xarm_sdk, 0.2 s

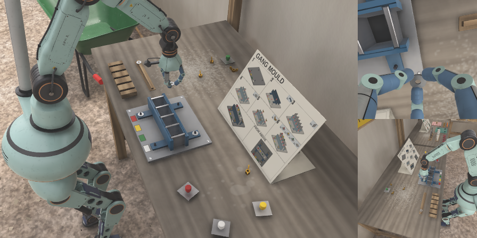R 429 -56 105, 2 1 -100, 74 67 2, 18, tips 0 -14 146, 14 8 146, -19 10 146. Base. Camera -124 -1120 1076, 35 62 -70, 87 -49 0
arm.set_servo_cartesian([428.5, -55.8, 104.8, 178.6, 0.3, 132.3])
arm.set_gripper_position(110)
arm.move_thumb(0.0, -14.4, 145.9)
arm.move_index(13.8, 8.0, 145.8)
arm.move_middle(-18.6, 10.2, 146.2)
base.move(0.0, 0.0, 0.0)

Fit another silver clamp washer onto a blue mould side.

arm.set_servo_cartesian([430.3, -99.6, 96.1, 178.7, 0.9, 140.9])
arm.set_gripper_position(20)
arm.move_thumb(0.0, -7.1, 142.3)
arm.move_index(3.9, 2.8, 140.6)
arm.move_middle(-7.1, 3.9, 140.8)
